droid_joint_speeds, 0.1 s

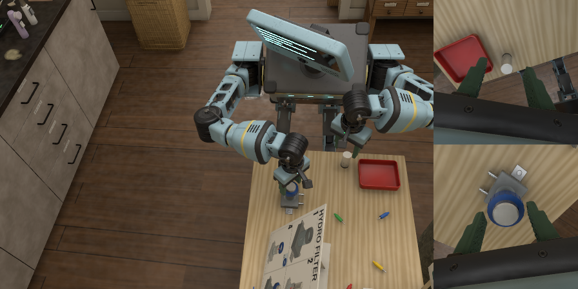R joints 138 19 -82 88 99 -102 -157, 540 -59 100, 1 0 -100, 73 -68 1, 58. L joints 148 30 -78 108 115 -106 48, 435 110 177, -1 1 -100, -57 -82 -1, 52. Torso joints 241. Base. Camera 1196 -64 1235, -57 -19 -80, -16 98 -12

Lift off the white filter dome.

[-0.01, 0.00, -0.01, 0.01, -0.01, 0.01, 0.00, 0.84, 0.00, 0.00, 0.00, 0.00, 0.00, 0.00, 0.00, 0.53, -0.001, 0.000, 0.000, 0.00]
